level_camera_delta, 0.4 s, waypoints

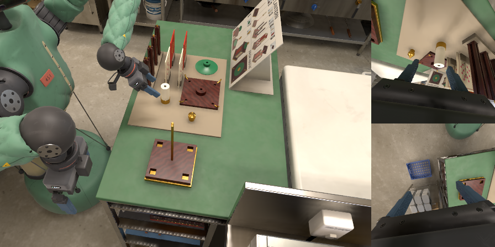R -217 621 289, 0 100 0, 7 0 100, 110. L -83 772 756, 61 78 16, -25 0 97, 70. Base. Camera 896, 3 80 61, 100 -4 0

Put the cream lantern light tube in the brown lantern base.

R501500500 L497518518500486500500 B500500500
